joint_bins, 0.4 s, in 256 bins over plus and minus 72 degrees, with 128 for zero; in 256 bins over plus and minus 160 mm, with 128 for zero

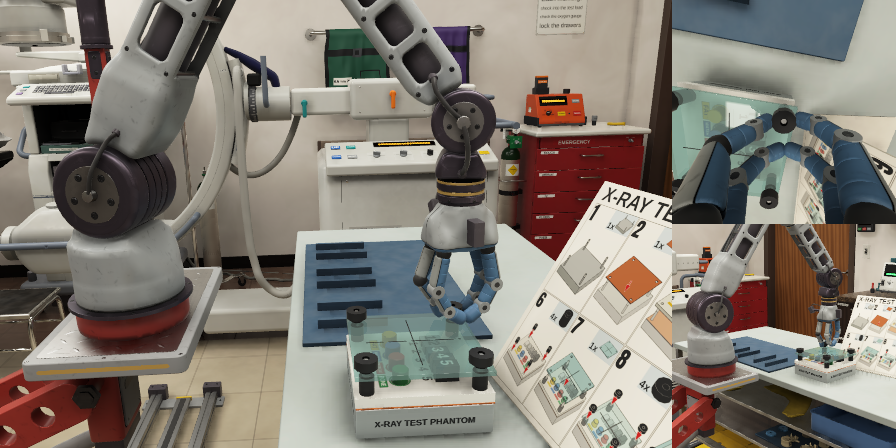R joints 14 25 118 0 36 -24, 737 -112 100, 1 0 -100, 98 17 1, 20, tips 18 -18 147, 18 18 148, -18 6 143, -18 -6 143. Torso joints 425. Base. Camera 540 -774 405, 5 96 -26, 100 -6 -3

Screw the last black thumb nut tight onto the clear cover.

127 125 133 127 126 220 11 128 128 128 128 128 128 128 128 128 128 128 128 128 128 128 128
